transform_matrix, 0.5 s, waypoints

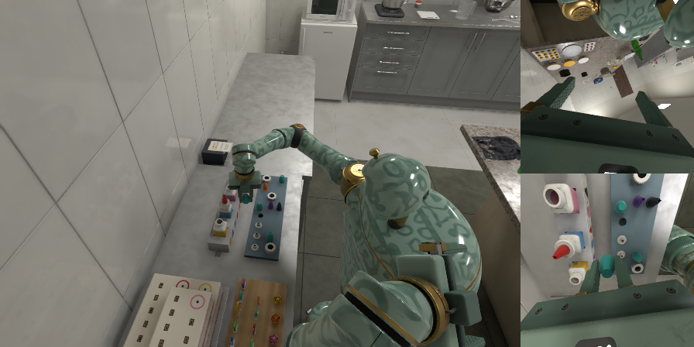R 455 -335 994, 0 1 -100, -100 5 0, 26. L 183 264 1436, -84 -25 -48, -5 -84 54, 110. Base. Camera 483 421 1846, -8 -72 -69, -99 11 0
right matrix: -0.053 -0.999 -0.002 0.455 -0.999 0.053 0.009 -0.335 -0.009 0.002 -1.000 0.994; gripper: 0.026
left matrix: 0.541 -0.055 -0.839 0.183 -0.478 -0.841 -0.254 0.264 -0.692 0.539 -0.481 1.436; gripper: 0.110
base: 0.000 0.000 0.000

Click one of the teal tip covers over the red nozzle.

right matrix: 0.120 -0.993 0.002 0.532 -0.993 -0.120 0.003 -0.368 -0.003 -0.003 -1.000 1.010; gripper: 0.018
left matrix: 0.541 -0.054 -0.839 0.183 -0.478 -0.841 -0.254 0.264 -0.692 0.539 -0.481 1.436
